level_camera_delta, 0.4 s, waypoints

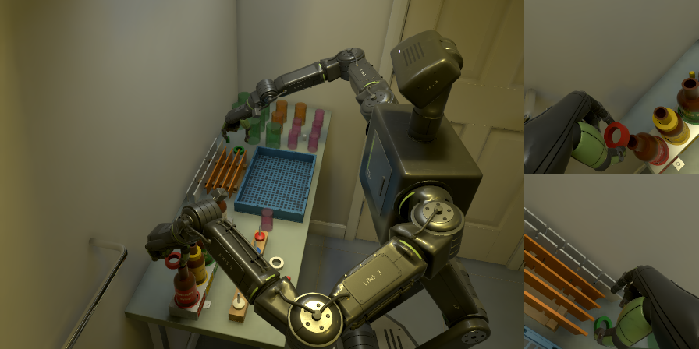R -76 921 1314, -1 100 1, -99 -1 15, 40, tips 15 9 124, 15 85 125, 7 43 74, -10 40 66, -21 39 59. L -194 815 668, 0 100 0, 90 0 -44, 21, tips 15 -20 124, 15 -69 125, 7 -45 63, -10 -42 56, -22 -41 51. Base. Camera 1021, 1 64 77, 100 -2 0

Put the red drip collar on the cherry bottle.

R506549550500509498501t500500500i500500500m500500500r500500500l500500499 L500500500500500500485t500483497i502516496m500500500r500499499l501501501 B500500500
